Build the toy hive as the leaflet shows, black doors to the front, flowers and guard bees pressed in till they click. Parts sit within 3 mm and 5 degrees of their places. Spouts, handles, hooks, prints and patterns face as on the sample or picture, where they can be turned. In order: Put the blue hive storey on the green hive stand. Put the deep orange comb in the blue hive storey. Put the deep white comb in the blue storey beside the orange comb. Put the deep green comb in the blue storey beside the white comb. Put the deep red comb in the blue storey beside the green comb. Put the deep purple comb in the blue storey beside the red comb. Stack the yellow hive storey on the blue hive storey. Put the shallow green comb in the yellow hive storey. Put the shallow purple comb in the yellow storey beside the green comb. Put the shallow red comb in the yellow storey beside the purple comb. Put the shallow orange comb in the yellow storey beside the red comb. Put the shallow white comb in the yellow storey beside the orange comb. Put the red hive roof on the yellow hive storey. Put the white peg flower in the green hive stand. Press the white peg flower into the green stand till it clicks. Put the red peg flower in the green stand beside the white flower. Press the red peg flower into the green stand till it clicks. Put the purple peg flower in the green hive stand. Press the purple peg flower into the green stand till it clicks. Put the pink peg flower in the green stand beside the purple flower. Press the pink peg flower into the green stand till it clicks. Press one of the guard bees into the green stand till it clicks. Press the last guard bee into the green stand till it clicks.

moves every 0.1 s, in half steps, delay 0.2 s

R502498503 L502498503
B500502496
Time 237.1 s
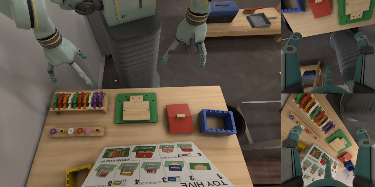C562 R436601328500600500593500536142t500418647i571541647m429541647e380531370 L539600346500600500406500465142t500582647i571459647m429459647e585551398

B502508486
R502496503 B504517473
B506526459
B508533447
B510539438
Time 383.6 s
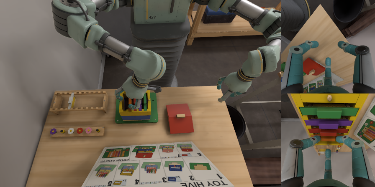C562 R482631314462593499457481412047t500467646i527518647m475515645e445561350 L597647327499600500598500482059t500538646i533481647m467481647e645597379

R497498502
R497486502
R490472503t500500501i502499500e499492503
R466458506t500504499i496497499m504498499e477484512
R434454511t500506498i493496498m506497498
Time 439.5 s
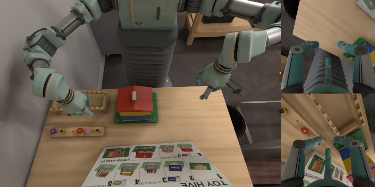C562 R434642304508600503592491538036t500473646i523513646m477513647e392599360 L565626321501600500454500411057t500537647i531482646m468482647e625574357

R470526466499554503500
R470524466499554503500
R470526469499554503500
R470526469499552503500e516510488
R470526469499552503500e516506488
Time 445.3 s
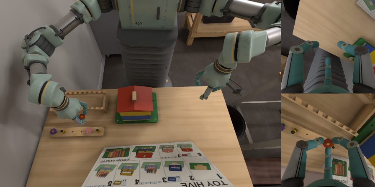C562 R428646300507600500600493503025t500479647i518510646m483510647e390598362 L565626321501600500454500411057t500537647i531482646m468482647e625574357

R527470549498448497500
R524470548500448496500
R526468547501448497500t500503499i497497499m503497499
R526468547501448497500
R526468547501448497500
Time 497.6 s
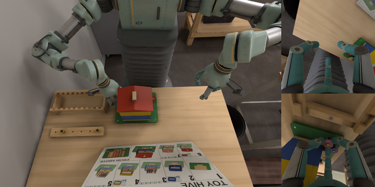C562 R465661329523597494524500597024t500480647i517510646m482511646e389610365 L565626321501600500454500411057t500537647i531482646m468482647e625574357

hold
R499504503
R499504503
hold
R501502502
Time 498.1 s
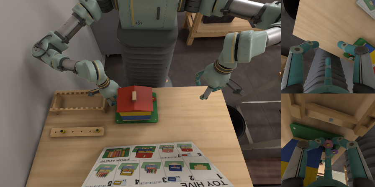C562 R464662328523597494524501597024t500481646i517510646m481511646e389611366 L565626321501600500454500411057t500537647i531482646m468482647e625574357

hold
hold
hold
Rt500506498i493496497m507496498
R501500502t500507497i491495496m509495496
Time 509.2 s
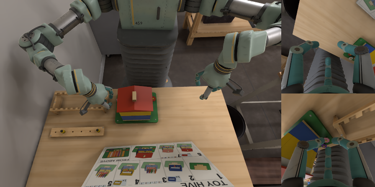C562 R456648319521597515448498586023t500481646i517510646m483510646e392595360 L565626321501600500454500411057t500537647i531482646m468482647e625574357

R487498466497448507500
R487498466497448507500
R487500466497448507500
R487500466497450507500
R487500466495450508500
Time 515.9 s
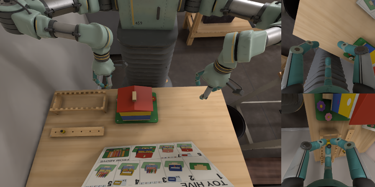C562 R456637337489596474462472412012t500487646i513507647m487508646e394565361 L565626322501600500454500411057t500537647i531482646m468482647e625574357

R630558503497458499500
R632558495496460500500e620548428
R626556492494462501500
R601552486490468499500
R573546477486476499500
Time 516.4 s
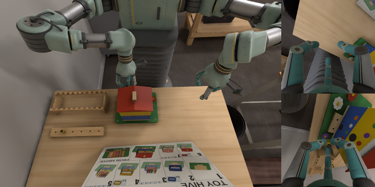C562 R481648339496595470490469405012t500487646i513507647m487508646e415571346 L565626321501600500454500411057t500537647i531482646m468482647e624574357

R540536474483486499500
R518526475486494499500
R504514484488498500500i495497497m504497497
R499506491
hold
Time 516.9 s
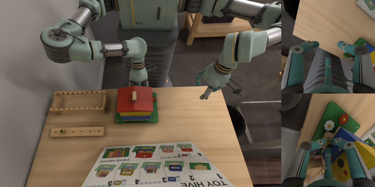C562 R494656335500592461502461408012t500487646i513507647m487508646e430577340 L565626321500600500454500411057t500537647i531482646m468482647e624574357

R498498501499500498500
hold
hold
R498502501
R497506499t500503499i497498498m503498499
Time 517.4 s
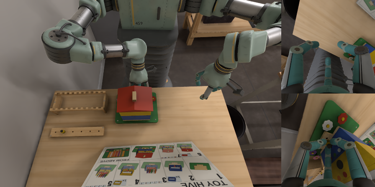C562 R494657334501591459502459409012t500487646i512507646m487507645e431578339 L565626321500600500454500411057t500537647i531482646m468482647e625574357

R496508498m503499499
R496508498t500502499i497498499m502499500
R497506499
R498504501i498498499
R498504501
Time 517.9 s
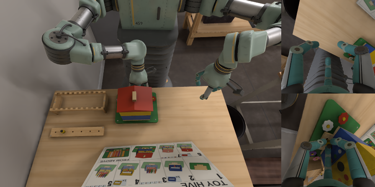C562 R493658333501591460502459409013t500487647i513507646m486507646e430579339 L565626321500600500454500411057t500537647i531482646m468482647e625574357

R498506501
R498506501i498499499
R498504501
R498502501
hold
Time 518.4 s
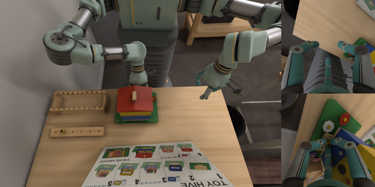C562 R493660333501591459502459409013t500487646i513507646m486507646e430580339 L565626321500600500454500411057t500537647i531482646m468482647e625574357

hold
Rt500501500i497498499
hold
hold
hold
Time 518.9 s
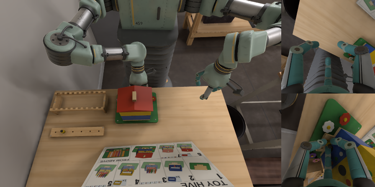C562 R493660333501591459502459409013t500487646i513508647m486508647e430580339 L565626321500600500454500411057t500537647i531482646m468482647e625574357

hold
R498498504
hold
hold
R497500502m503499498
R497502499i497499498
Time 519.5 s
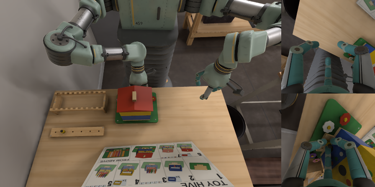C562 R493660333501591459502459409013t500487646i513507647m486508647e430580339 L565626321500600500454500411057t500537647i531482646m468482647e625574357

hold
R497500499
Rm503499499
hold
hold
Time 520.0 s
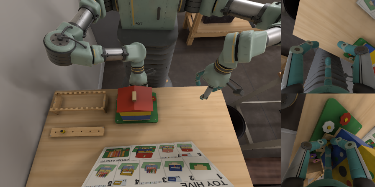C562 R493661333501591459502459409013t500487646i513508646m486508646e430581339 L565626321500600500454500411057t500537647i531482646m468482647e625574357

R498502501t500504498i492496497m507497497
R498504501t500509496i486492493m513493493
R498510501t500514493i481489489m518490489
R498512501i481489488m518490489
R498514501
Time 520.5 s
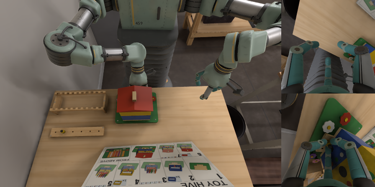C562 R493661332501591459502459409011t500489646i513507646m487507646e430581339 L565626322500600500454500411057t500537647i531482646m468482647e625574357

R498516501t500511494i481489488
Rt500510495
hold
R497508499
R497504499t500508496
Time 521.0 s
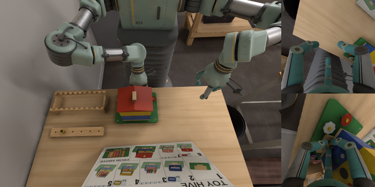C562 R493662333501591459502459409009t500492644i512509646m488509646e430582339 L565626322500600500454500411057t500537647i531482646m468482647e624574357

R497500499
R496496500m519489488
hold
Ri480489487m519491488
hold
hold
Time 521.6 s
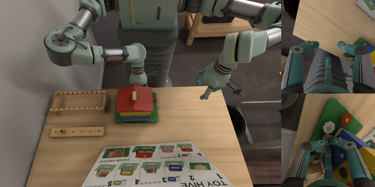C562 R493661332501592460502460409010t500490645i513507646m488507645e430581339 L565626321500600500454500411057t500537647i531482646m468482647e624574357

R497496502t500505498i484493491m514494492
Rt500502500i488495494m510496495
R498492501t500500501i490496495m508498496
R498492501i492497496m506499497
R498490501t500499500i493498497m505499498
Rt500499500i494499497m504499498
Ri495499498m503499499
R498494504m501500500
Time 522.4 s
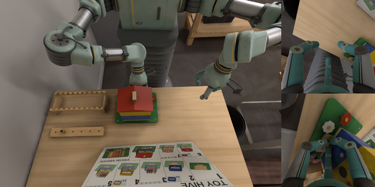C562 R493661332501592460502460408012t500488646i514507647m487508646e430581339 L565626321500600500454500411057t500537647i531482646m468482647e624574357

Rt500501500i497499499
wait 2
Ri498499499m500499500
hold
Ri499500500m500500499
Rt500499500i501500500m500501500
Rt500497500i502501500m498502500
Ri502501500m497502500
Ri502501500m498501500
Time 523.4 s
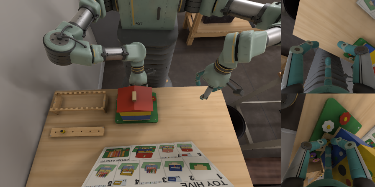C562 R493660332501591459502459409013t500487647i514508647m487508646e430580339 L565626321500600500454500411057t500537647i531482646m468482647e625574357

R499496503t500499500m500500501
R499484505t500498500i499500500
R497470511503500501500t500496500i501500500m499500500
R487458529510504501500m498500500
R471452545519508500500
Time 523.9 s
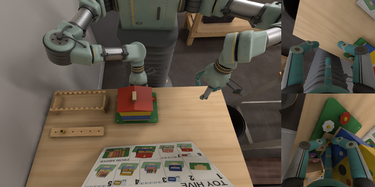C562 R493660333501591460502460409019t500484647i516510647m485510647e430580339 L565626321500600500454500411057t500537647i531482646m468482647e625574357

R435454551518516499500
R401456545511526498500
R374458536506532499500e380480553
R364460526503536501500
R360462507503538501500
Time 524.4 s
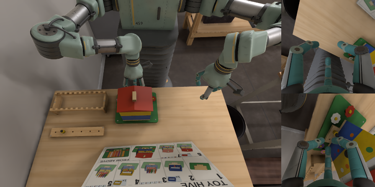C562 R485652340498595467495467406022t500480647i517509647m484510647e422574343 L565626321500600500454500411057t500537647i531482646m468482647e625574357

R361466486503540501500
R366468459504540500500
R371472440503538498500
R376476425503538498500
R379480419503538498500
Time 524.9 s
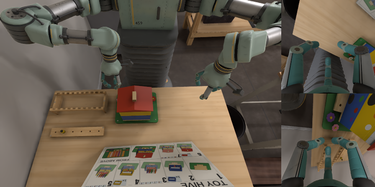C562 R458645340491595471471470409023t500480647i517509647m484510647e396570358 L565626322500600500454500411057t500537647i531482646m468482647e625574357

R382490412503538498500
R384500408502538499500
R390514405502536499500
R395526402503536498500
R398534400503536498500
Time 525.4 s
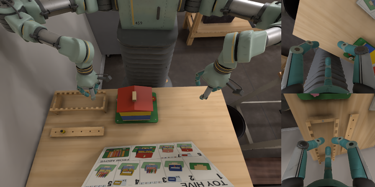C562 R434642323486596477448473419023t500480647i517509647m484510647e383570371 L565626321500600500454500411057t500537647i531482646m468482647e625574357

R400538399503538498500
R400538399502538496500
R401538401502536496500
R406538405501534497500
R416540415501530497500
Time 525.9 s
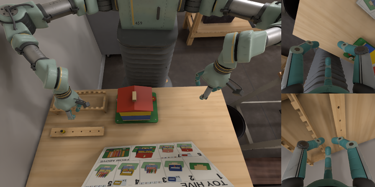C562 R414649303483597484429477434023t500480647i517509647m484510647e384576368 L565626321501600500454500411057t500537647i531482646m468482647e625574357

R438540439500522500500
R462538464500514500500
R485526486
hold
hold
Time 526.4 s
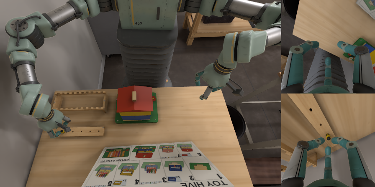C562 R399657288482598489417479448023t500480647i517509647m484510647e390583360 L565626321501600500454500411057t500537647i531482646m468482647e625574357

hold
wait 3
R501496502
R503496501
hold
hold
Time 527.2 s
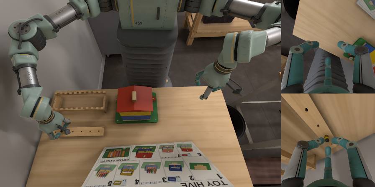C562 R398659287482598489417479449023t500480647i517509647m484510647e391584360 L565626321501600500454500411057t500537647i531482646m468482647e625574357

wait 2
R500502504
R502510503
R502518503
R502522503
R502522503
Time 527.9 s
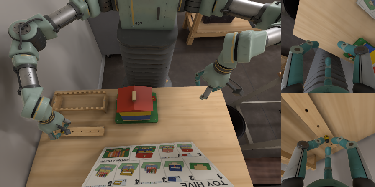C562 R398660287482598489417479449023t500480647i517509647m484510647e391584360 L565626321501600500454500411057t500537647i531482646m468482647e625574357

R502520503
R501512502
hold
hold
Rt500504500i496498500m504498500
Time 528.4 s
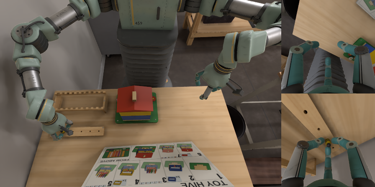C562 R399664287482598489416479449023t500480647i517509647m484510647e392587359 L565626321501600500454500411057t500537647i531482646m468482647e625574357

R502498503t500505500i495497500
Rt500505500m504497500
Rt500505500i495497500m505497500
Rt500503500i499500500m501500500
Rt500503498i495497497m505498497
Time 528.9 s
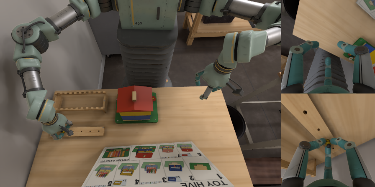C562 R399664287482598489417479449016t500484647i514508647m486508647e392587359 L565626321501600500454500411057t500537647i531482646m468482647e625574357

Rt500504498i493496496m506496496
hold
Rt500504498i494497497m505497497
hold
R499494503
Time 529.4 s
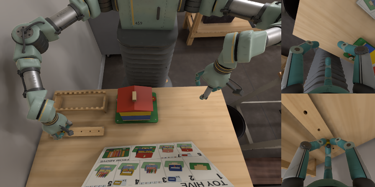C562 R399665287482598489417479449012t500486647i512507647m487507646e392587359 L565626321501600500454500411057t500537647i531482646m468482647e625574357

R499484503
R503468505
R520448521500494500500
R540432539498486501500
R563432562498476501500
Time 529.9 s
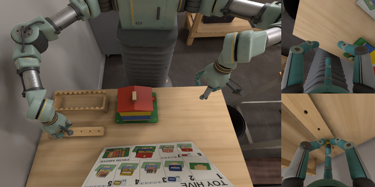C562 R399664287482598489417479449012t500486646i512507647m487507646e391586359 L565626321501600500454500411057t500537647i531482646m468482647e625574357

R581440580497468502500
R592448592498464501500
R597454596498462504500
R600456596499462503500
R600458596499462503500
